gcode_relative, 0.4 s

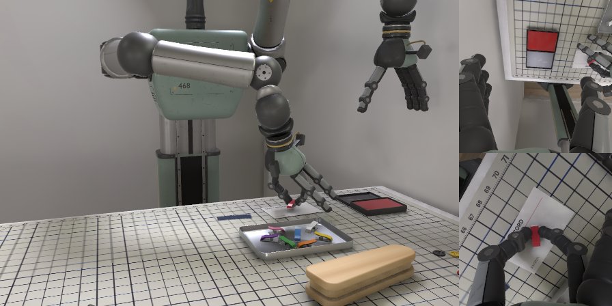R 529 125 29, -19 32 -93, 78 63 6, 7, tips 0 -14 145, 23 94 137, 0 11 146, -23 94 137. L 579 343 249, 0 0 -100, 0 -100 0, 126, tips 0 76 145, 23 -74 147, 0 -74 147, -23 -74 147. Camera 1391 -295 331, -94 29 -20, 29 96 -1

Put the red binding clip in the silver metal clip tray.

T1 G91 G1 X35.7 Y-25.7 Z35.7 A-0.2 B0.1 C-5.5 S0.0
T1 M100 (thumb) 0.0 -3.9 2.0
T1 M100 (index) 0.0 -2.2 1.6
T1 M100 (middle) 0.0 6.3 2.2
T1 M100 (ring) 0.0 -2.2 1.6
T2 G91 G1 X0.0 Y-0.1 Z0.0
